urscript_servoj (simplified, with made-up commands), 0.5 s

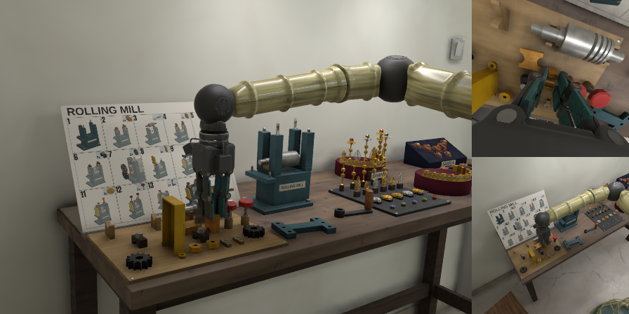R joints 100 41 76 93 98 83 -96, 806 -188 54, -1 0 -100, -54 -84 0, 21. Torso joints 541. Base. Camera 369 740 400, 37 -90 -22, -92 -39 4
servoj([1.7455, 0.7152, 1.3290, 1.6315, 1.7035, 1.4435, -1.6757])
rq_move(206)
set_torso([0.541])
set_base([0.000, 0.000, 0.0000])

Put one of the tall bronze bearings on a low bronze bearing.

rq_move(254)
set_base([0.000, 0.000, -0.0002])
